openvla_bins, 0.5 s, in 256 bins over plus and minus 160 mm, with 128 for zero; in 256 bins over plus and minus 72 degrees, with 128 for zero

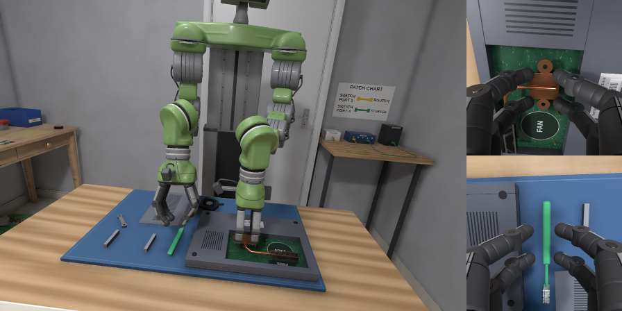R -143 159 595, -4 100 5, -100 -4 5, 22, tips 18 -18 147, 18 19 147, -18 18 146, -18 -19 147. L 32 200 598, -8 96 28, 4 -27 96, 19, tips 18 16 145, 18 -19 147, -18 -19 147, -18 19 146. Base. Camera 426, 7 -95 -31

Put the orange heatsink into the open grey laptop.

128 128 128 128 128 128 44 128 128 128 128 128 128 128 128 128 128 128 128 127 141 131 128 129 128 9 128 128 128 128 128 128 128 128 128 128 128 128 128 128 128
